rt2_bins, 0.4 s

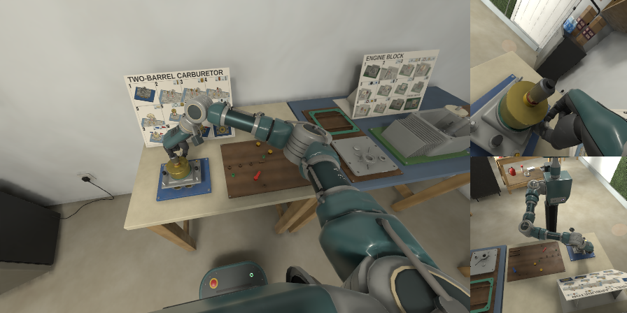R 531 129 73, 5 3 -100, -5 100 3, 2, tips 15 35 125, 16 59 126, 7 45 65, -10 41 58, -21 41 52. Base. Head -10 52. Camera 128 -15 548, 60 -11 -79, -17 -98 0

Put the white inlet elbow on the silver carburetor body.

0 128 128 128 128 128 128 241 128 121 129 127 134 130 128 128 128 128 128 128 128 128 128 128 128 128 128 128
